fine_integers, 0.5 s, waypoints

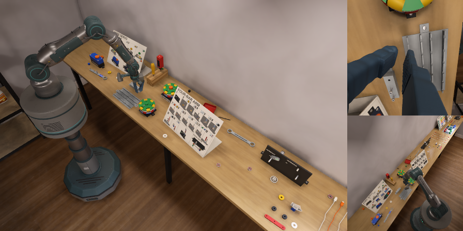R 197 -540 929, -1 -1 -100, -19 98 -1, 15. Base. Camera -1184 -636 2235, 64 -8 -77, -15 -99 -1
19712,-53977,92914,2972,-31188,95,1469,0,0,0

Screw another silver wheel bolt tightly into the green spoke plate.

35243,-50743,89585,-5240,-30986,71,1469,4,-1,2
